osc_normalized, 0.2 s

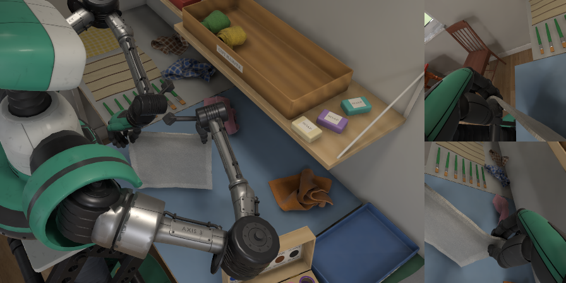R 400 -2 232, 0 0 -100, 51 86 0, 0, tips 15 41 122, 21 57 125, 4 56 124, -13 53 122, -27 55 110. L 226 114 230, 0 0 -100, 44 -90 0, 0, tips 17 -42 123, 21 -57 126, 4 -53 124, -12 -51 122, -27 -53 109. Base. Camera -26 -653 1092, 38 55 -75, 83 -56 1

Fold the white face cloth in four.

[0.043, 0.057, -0.081, -0.016, 0.015, 0.000, 1.00, 0.000, 0.000, 0.000, 0.000, 0.000, 0.000, 0.000, 0.000, 0.000, 0.000, 0.000, 0.000, 0.000, 0.000, 0.000, 0.033, 0.063, -0.084, -0.021, 0.013, -0.006, 1.00, 0.000, 0.000, 0.000, 0.000, 0.000, 0.000, 0.000, 0.000, 0.000, 0.000, 0.000, 0.000, 0.000, 0.000, 0.000, 0.000, 0.000, 0.000]
